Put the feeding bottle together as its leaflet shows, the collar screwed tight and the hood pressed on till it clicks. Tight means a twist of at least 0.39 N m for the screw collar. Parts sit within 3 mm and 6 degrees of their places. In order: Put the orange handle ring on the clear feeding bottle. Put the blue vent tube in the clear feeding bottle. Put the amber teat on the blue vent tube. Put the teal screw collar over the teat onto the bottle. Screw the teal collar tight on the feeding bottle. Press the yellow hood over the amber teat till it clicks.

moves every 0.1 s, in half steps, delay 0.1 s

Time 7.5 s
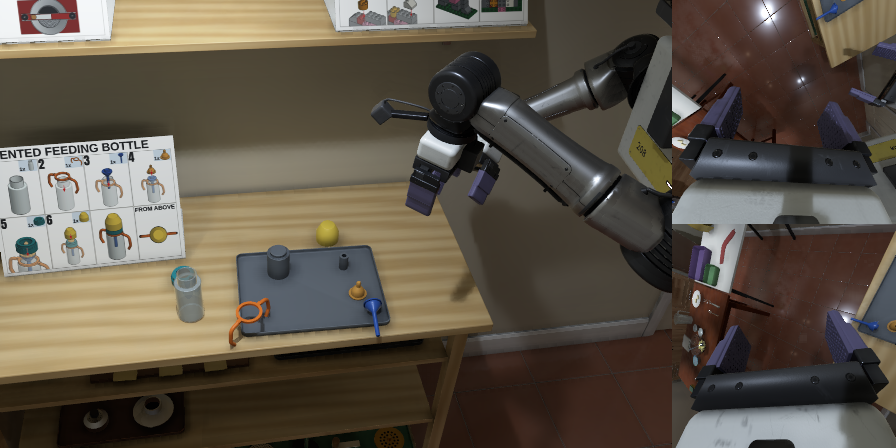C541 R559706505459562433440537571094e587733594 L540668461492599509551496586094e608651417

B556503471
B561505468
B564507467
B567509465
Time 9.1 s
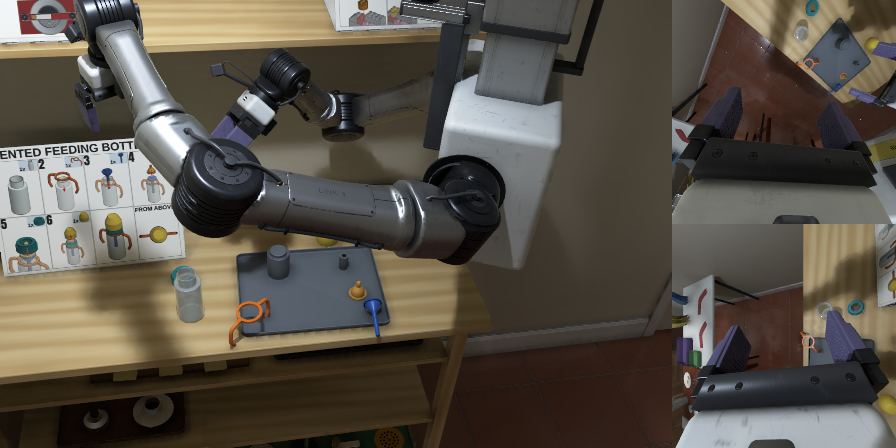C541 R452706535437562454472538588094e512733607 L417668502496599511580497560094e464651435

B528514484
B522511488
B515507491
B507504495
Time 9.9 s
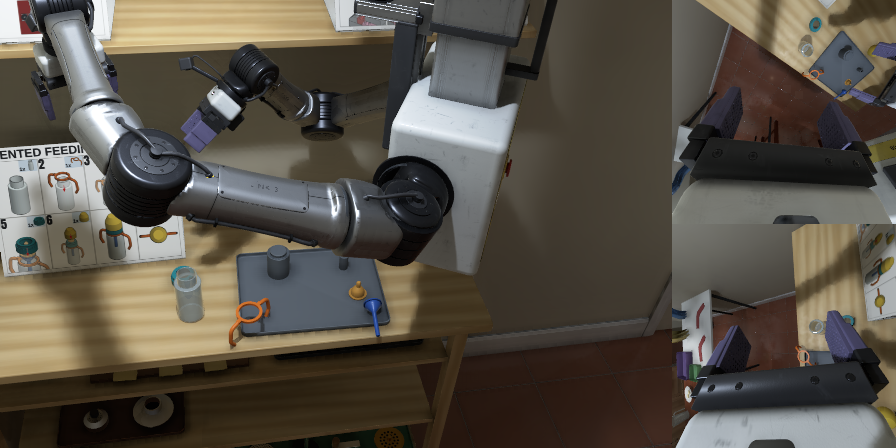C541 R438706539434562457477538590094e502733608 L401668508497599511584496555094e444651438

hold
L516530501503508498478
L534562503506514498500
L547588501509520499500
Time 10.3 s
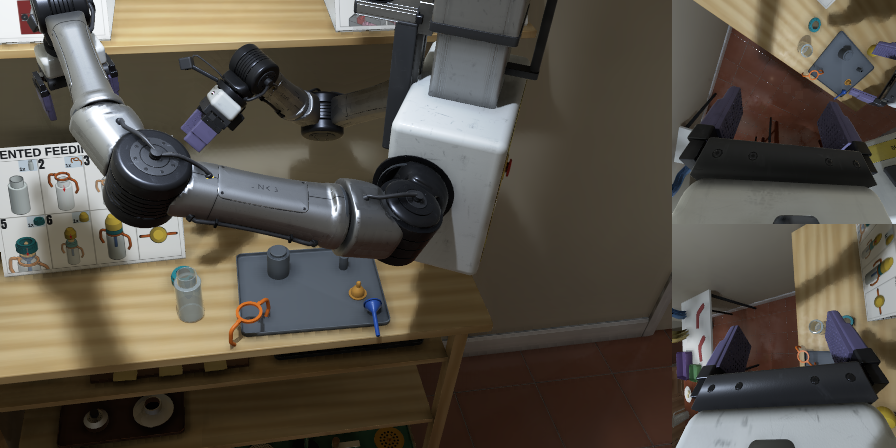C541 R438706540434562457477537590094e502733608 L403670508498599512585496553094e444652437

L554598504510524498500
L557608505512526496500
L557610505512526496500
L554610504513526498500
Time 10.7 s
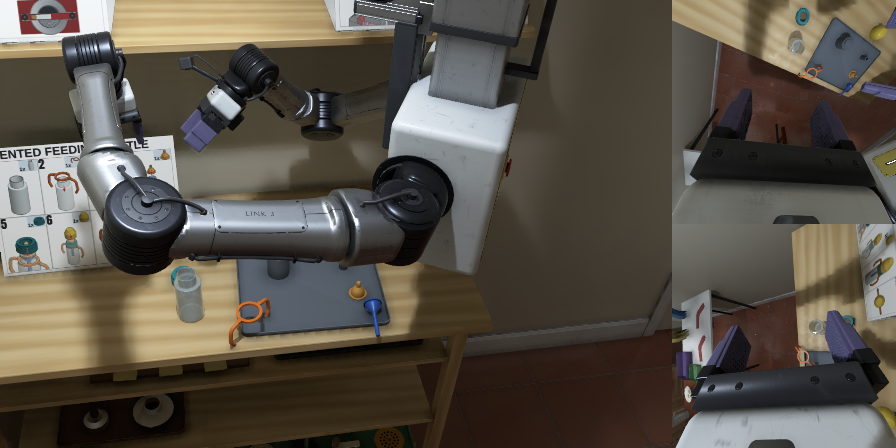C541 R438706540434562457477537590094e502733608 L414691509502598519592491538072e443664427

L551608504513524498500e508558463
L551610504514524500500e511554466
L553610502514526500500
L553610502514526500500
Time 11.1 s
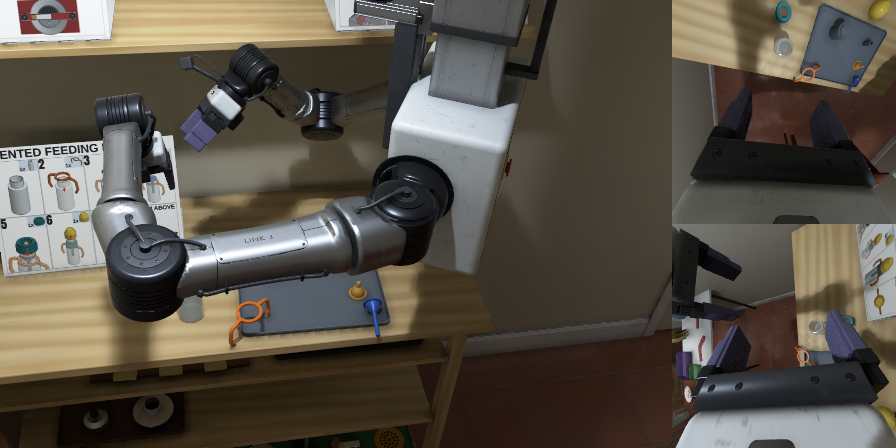C541 R438706540434562457477537590094e502733608 L425714510507596528597488519072e445677419

L551610504514524500500
L551610504514524503500
L551610504514524503500
L551610504514524503500
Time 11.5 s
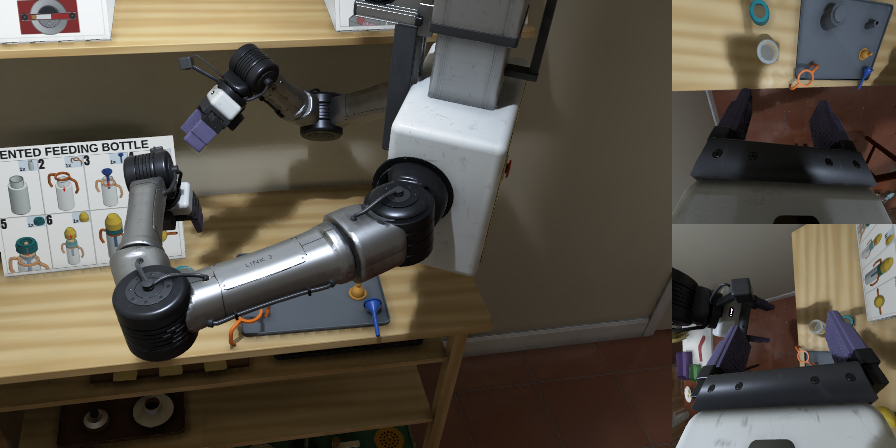C541 R438706540434562457477537590094e502733608 L436738511512593536599488499072e447691414

L551610504517522503500e518554490
L556608503517522503500
L558606503516522506500
L564602504516522506500
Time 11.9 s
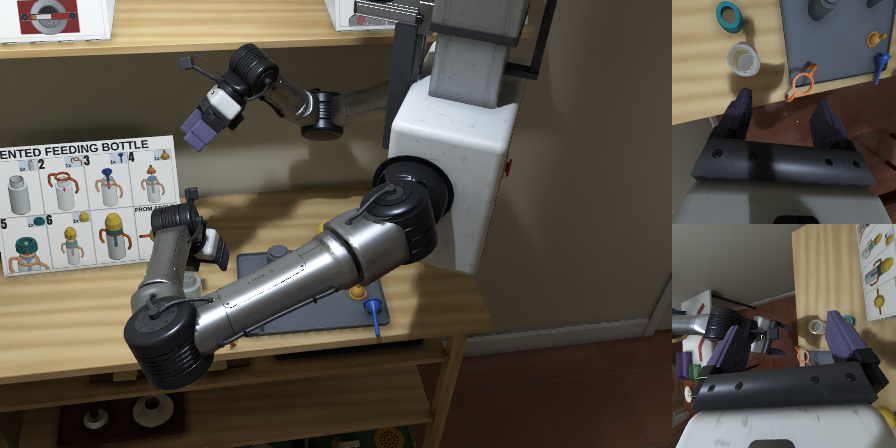C541 R438706540434562457477537590094e502733608 L448762511517588544598491480072e451704412

L567594505516522506500
L561574504513518505500
L550550502509512503500
L530524501506506501500
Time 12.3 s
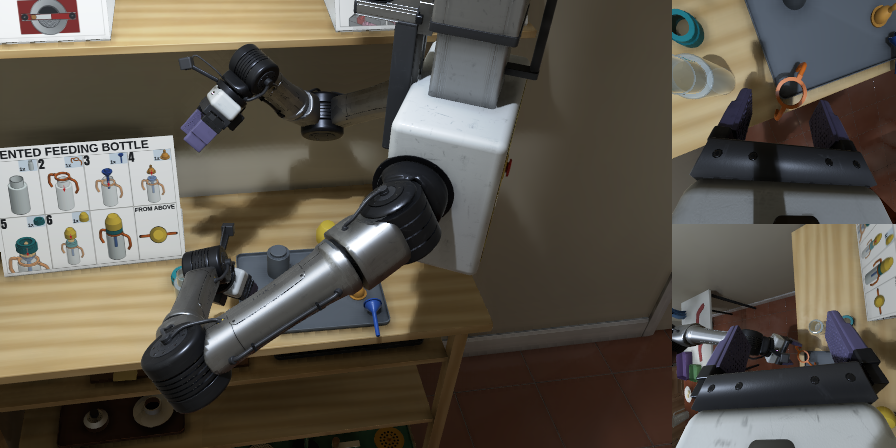C541 R438706540434562457477537590094e502733608 L461782512521584551594498465072e456716412

hold
hold
hold
hold
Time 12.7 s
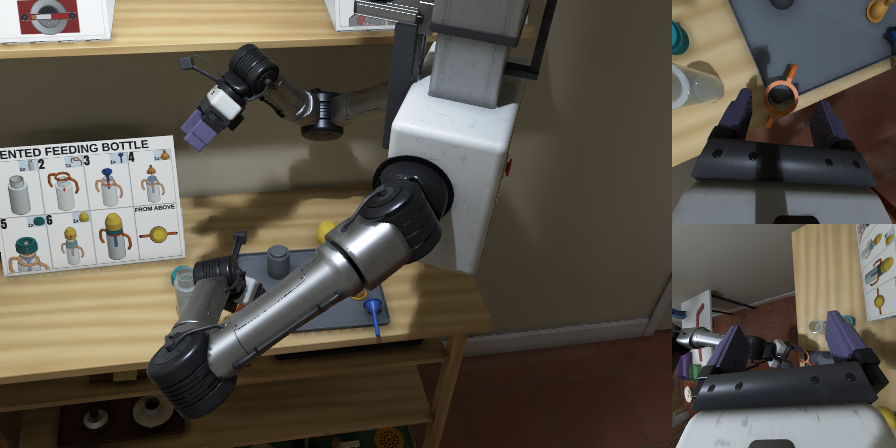C541 R438706540434562457477537590094e502733608 L465785512522582552593499462072e457718412

L503522508
L507544517499502498500e497522527
L511550519e496524529
L507542517
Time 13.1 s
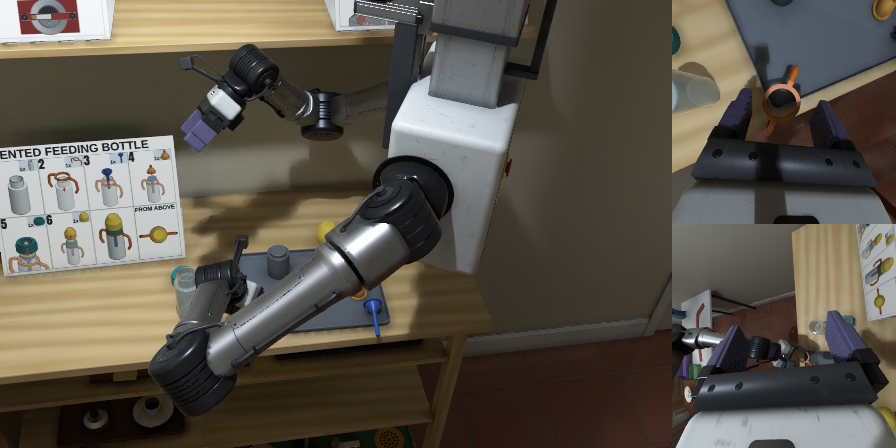C541 R438706540434562457477537590094e502733608 L466791515523582552592498461072e457721414

L505536511
L504528509
L503518505
hold
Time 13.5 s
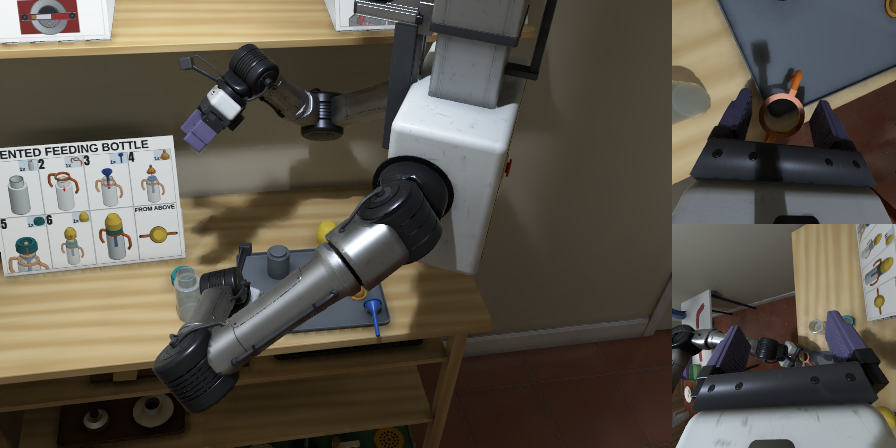C541 R438706540434562457477537590094e502733608 L467798517523582552592498461072e457725419

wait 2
L500498500500500500460
L500498500500500500460
L500500500500500500460
L500500500500500500460
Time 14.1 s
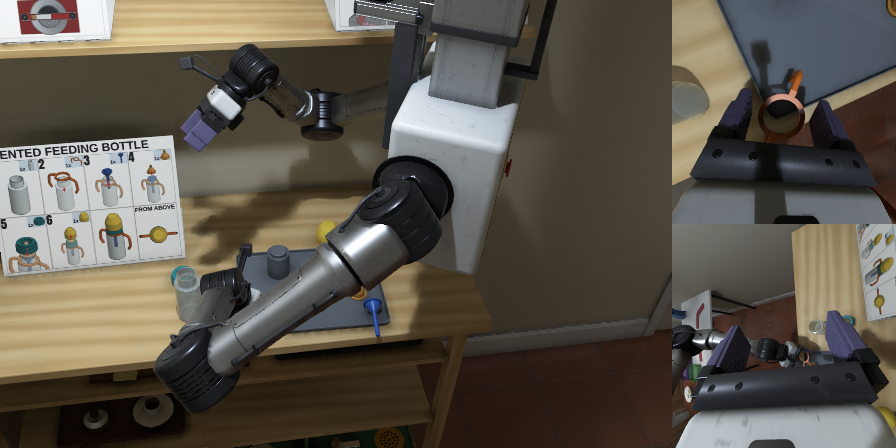C541 R438706540434562457477537590094e502733608 L467798517523582552592498461069e457726419

L500500500500500500460
L500500500500500500490
L500496500500500500490
L498470501498498501490
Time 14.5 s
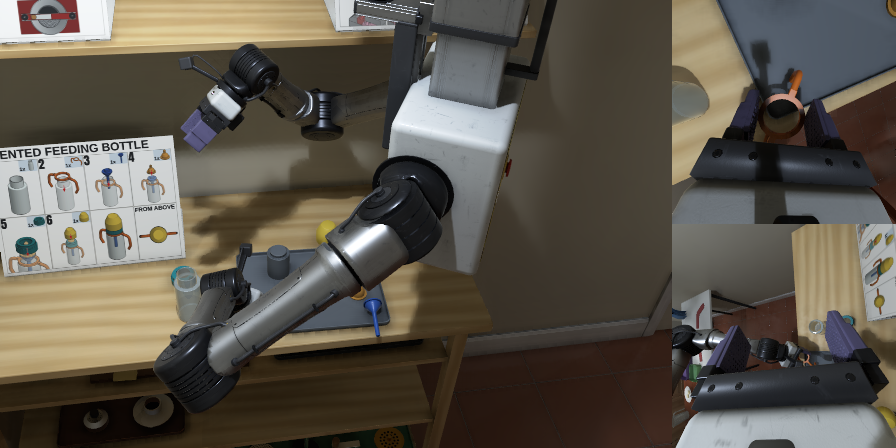C541 R438706540434562457477537590094e502733608 L467798517523582552592498461057e457726419

L496438501496492501500
L493410500492486498500
L490396502488478496500e482454491
L483402504481462494500e478458503
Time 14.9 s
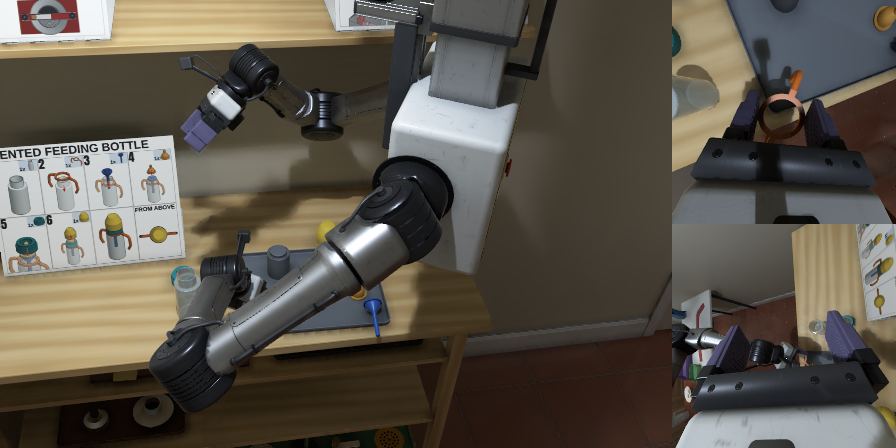C541 R438706540434562457477537590094e502733608 L467786517520584550594497467057e456721417

L477418506477448494500
L476442507475442495500
L474460508476438497500
L474474508478436500500
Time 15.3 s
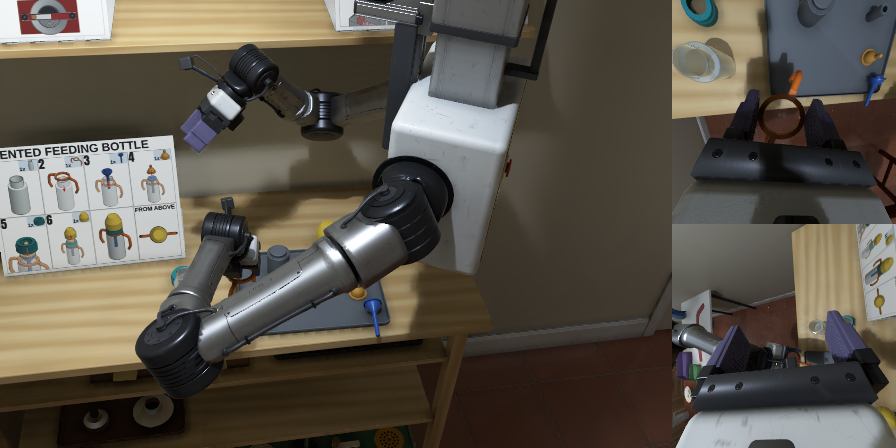C541 R438706540434562457477537590094e502733608 L462768518507591541600491502057e451715419

L475478505482436503500
L473484507486434505500e487504538
L473488507488434508500e488506540
L473490507491434511500e491510540
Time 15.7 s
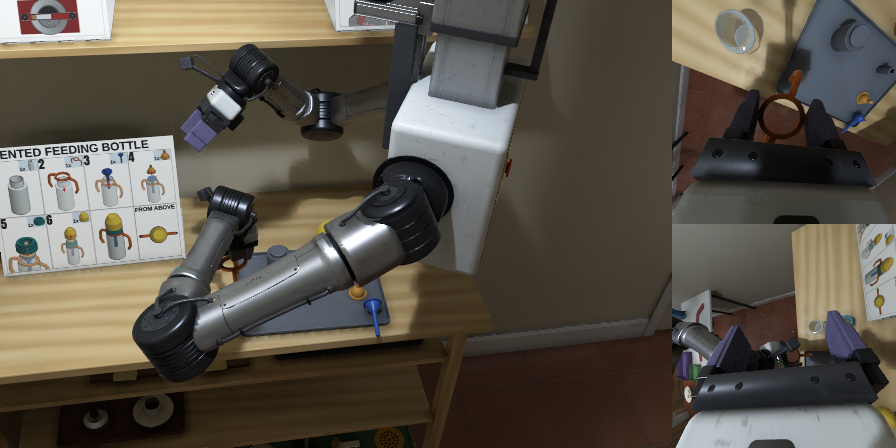C541 R438706540434562457477537590094e502733608 L457764519490596527587496549057e449716426

L473490507494434512500
L470492506497436514500
L467494508500436517500
L464498511504436519500
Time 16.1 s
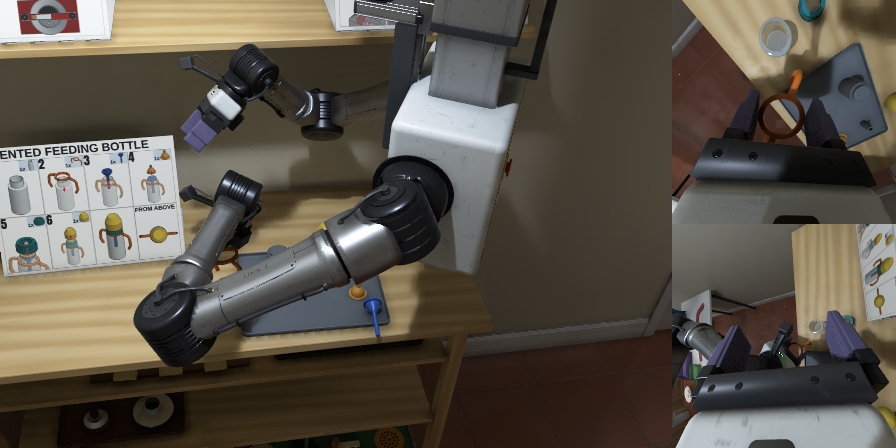C541 R438706540434562457477537590094e502733608 L450761521471595513554505584057e447718435

L460500513505436521500e494504543
L451506514509440523500e483478546
L442512518510444525500e476462550
L443520520509454520500e483472546
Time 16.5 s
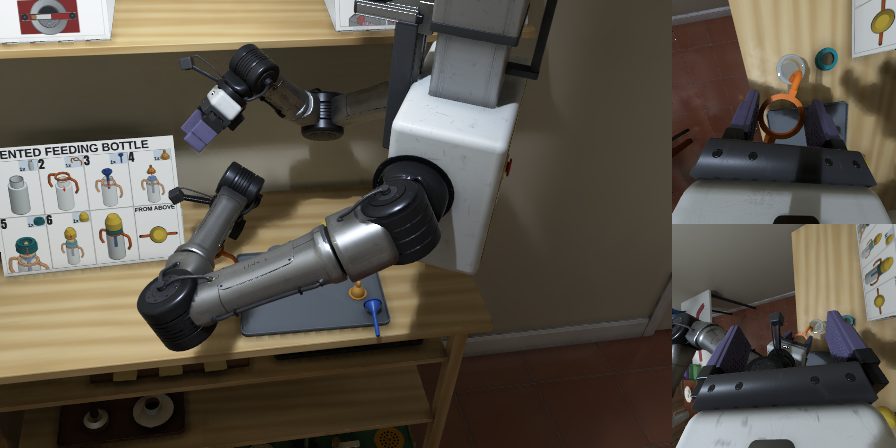C541 R438706540434562458477537590094e502733608 L441762524454589499509506599057e446719444

L450520520507468514500e493490536
L471514510506484508500
L490506502502496503500
hold
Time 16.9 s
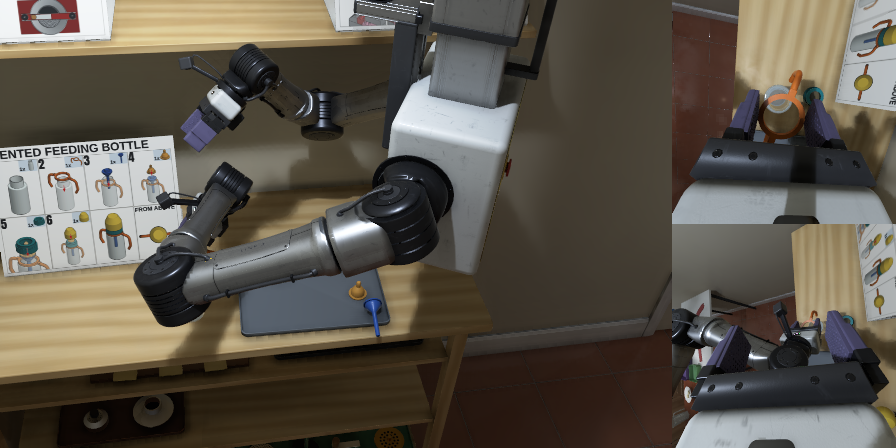C541 R438706540434562458477537590094e502733608 L431765527445583491483500599057e444716452

hold
L491526497502500492500
L482554495501500484500
L483564493502500482500
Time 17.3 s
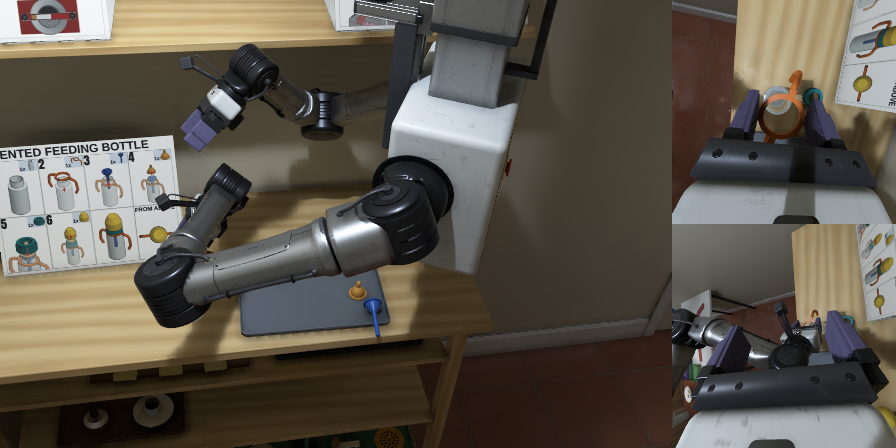C541 R438706540434562457477537590094e502733608 L430768527447584491483500599057e444717451

L488558496504500481500
L493542497504500485500
L497526499504500488500
L500518500
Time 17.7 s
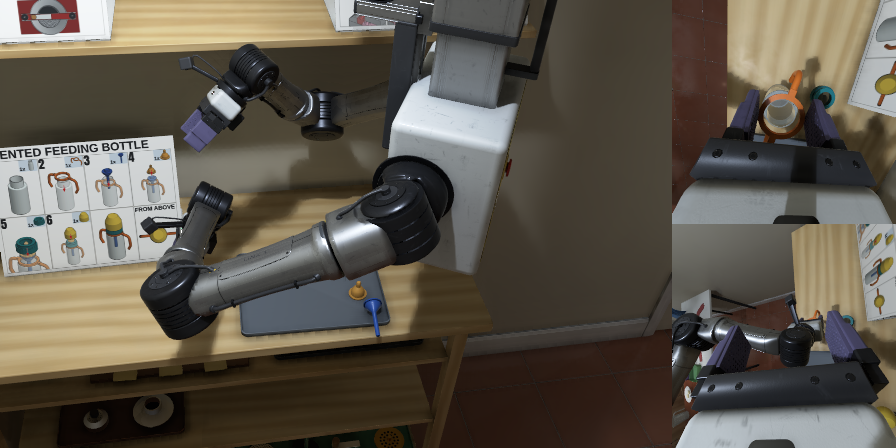C541 R438706540434562457477537590094e502733608 L427780526458591493483500599057e446721450

L501514502
L506508501
L508504502
L507504500499500503500
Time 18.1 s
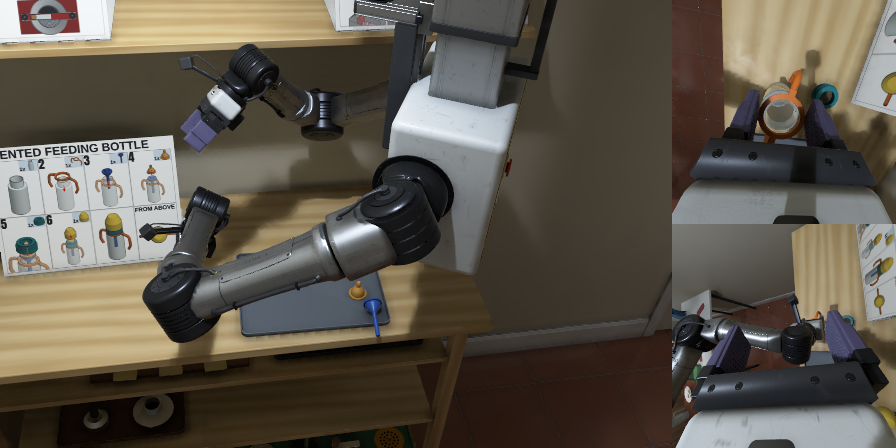C541 R438706540434562457477537590094e502733608 L428783526461592493483500599057e447723450

L504506499499500506500
L502508499497500509500
L500508500496500515500
L498510501496500519500
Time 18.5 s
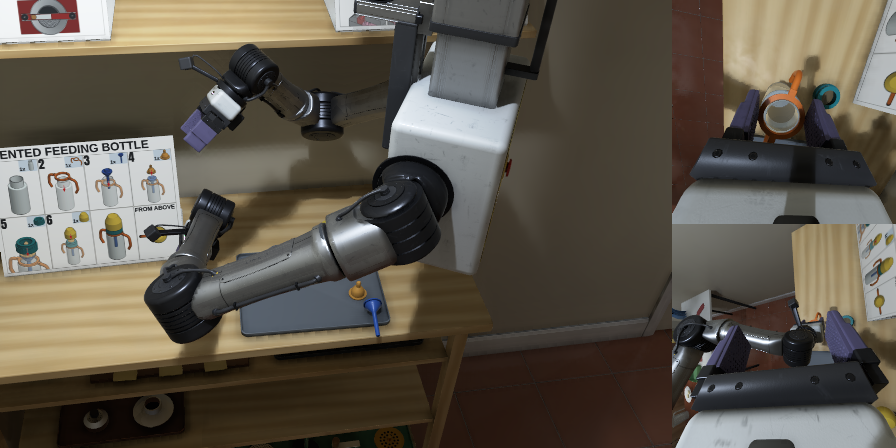C541 R438706540434562457477537590094e502733608 L429784526457590492483500599057e448724450

L499514503498502518500
L500516500499500513500e501504509
L500516500499500506500
L499510498499500503500
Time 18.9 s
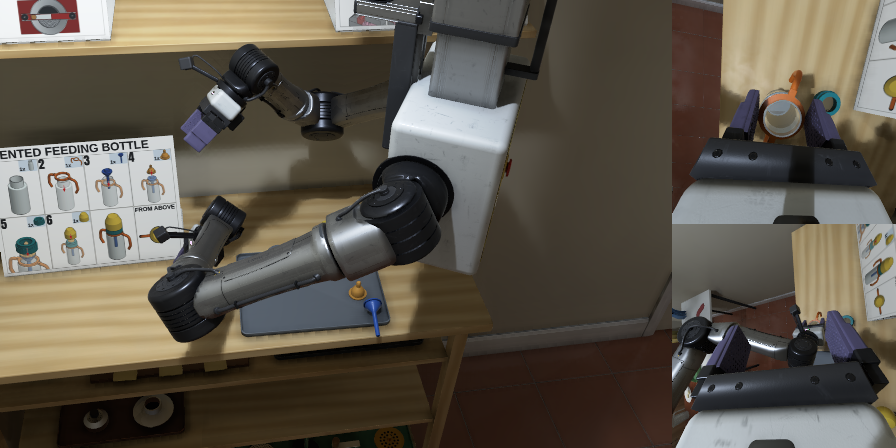C541 R438706540434562457477537590094e502733608 L429787526447584491483500599057e448725452

hold
hold
L500500500
L500500500500500500520
hold
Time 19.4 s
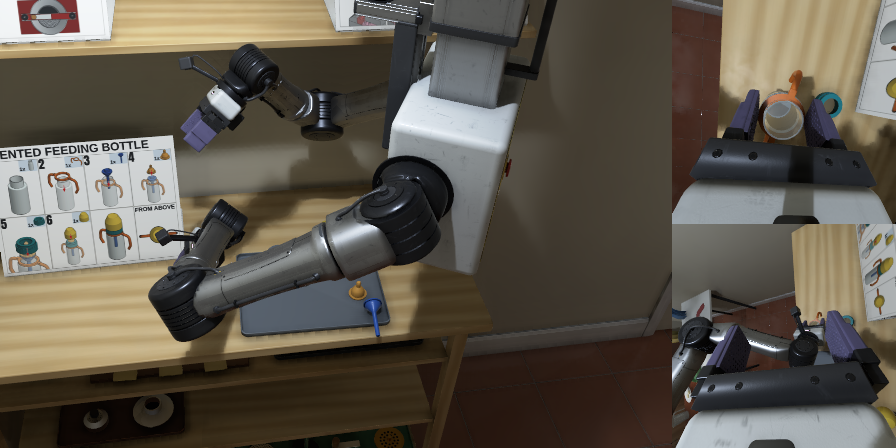C541 R438706540434562457477537590094e502733608 L428788526445583491483500599057e449726453

hold
hold
hold
hold
hold
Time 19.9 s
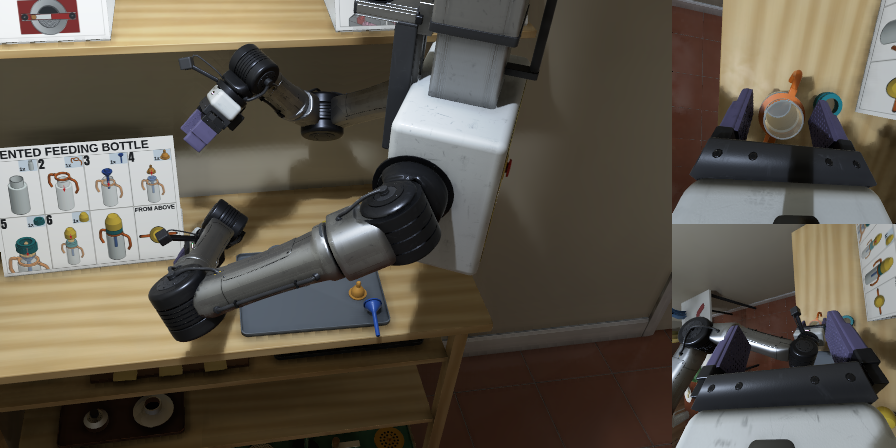C541 R438706540434562457477537590094e502733608 L428788526445583491483500599074e449726453

hold
L501496502
L507470503
L517442503499502498500
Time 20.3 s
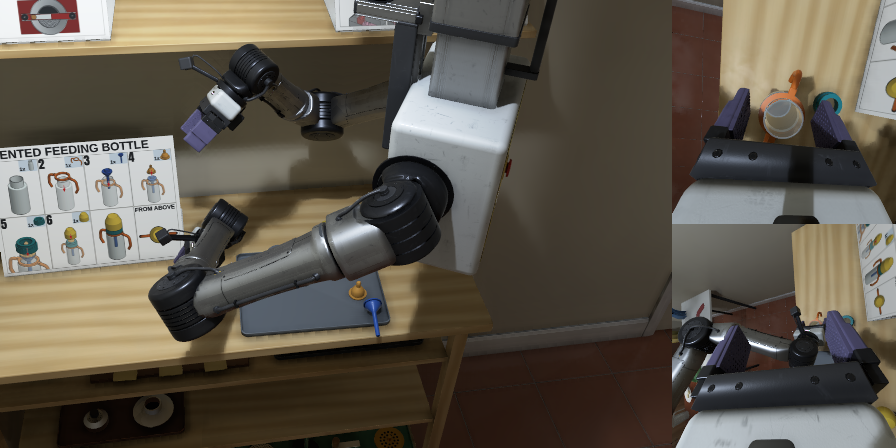C541 R438706540434562457477537590094e502733608 L429787526446583491483500599077e448726453

L545434505494512495500
L577448510489522488500
L602476514483534483500
L617502514480542478500e502502530
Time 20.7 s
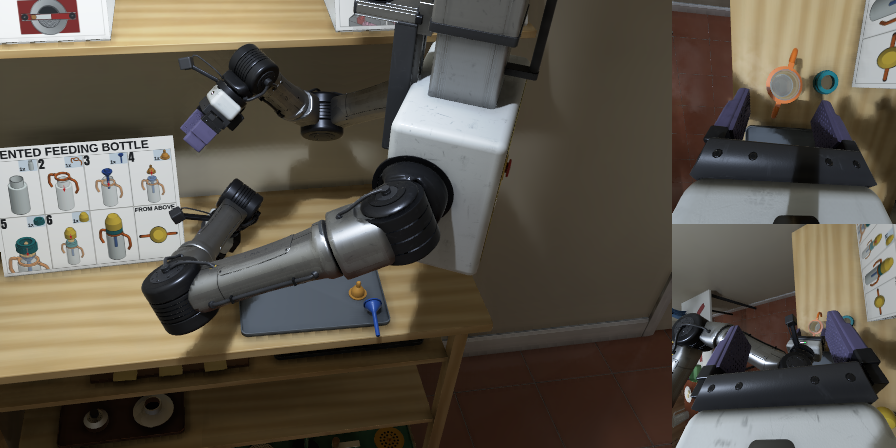C541 R438706540434562457477537590094e502733608 L441775528449586492495506600077e446721452

L621516513480546478500e505508535
L621522513482550478500e507514539
L621526513484550477500
L621524513484550477500
